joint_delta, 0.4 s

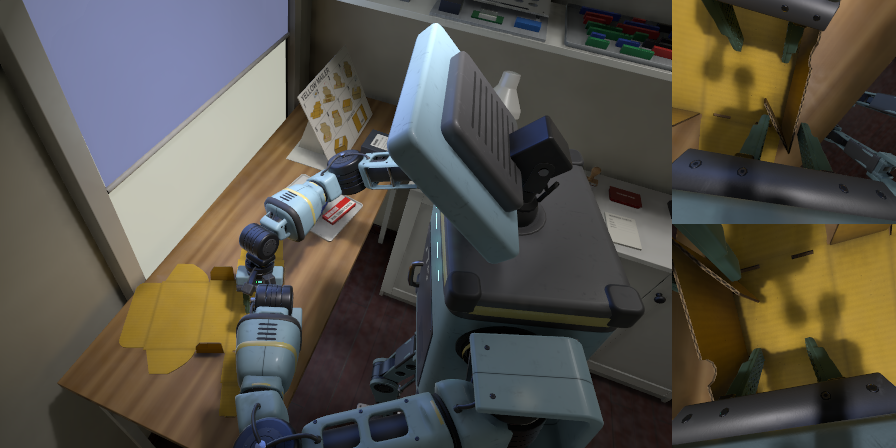R joints 66 24 -79 85 74 -73 -43, 445 -52 17, -5 28 -96, 98 18 0, 56. L joints 83 24 -100 104 74 -69 2, 380 33 55, 2 -17 -99, -98 -17 1, 39. Torso joints 519. Base. Camera 256 494 987, 3 -67 -74, -99 -14 8

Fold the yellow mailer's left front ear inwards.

R492499494496489512498499 L501492502499497497507461 T499 B500500500
